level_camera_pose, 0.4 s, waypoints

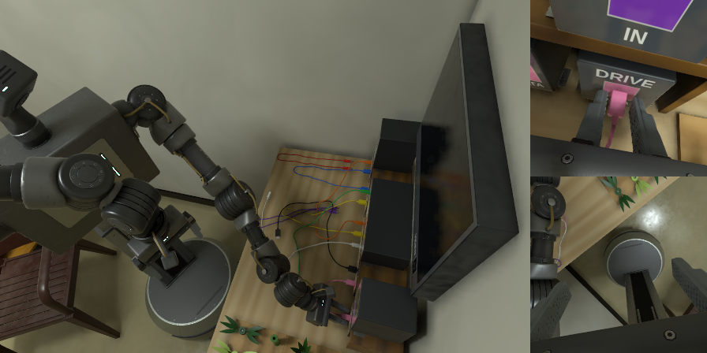R -279 617 259, 0 100 0, -66 0 -75, 110. L 105 1029 200, 73 65 -22, -29 0 -96, 25. Base. Camera 1084, -11 80 59, 99 13 0
R430654315500600500434500425110 L526757300573565478471500404025 B500500500

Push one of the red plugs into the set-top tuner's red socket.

R430654315500600500433500425110 L525756301573564478471500404028
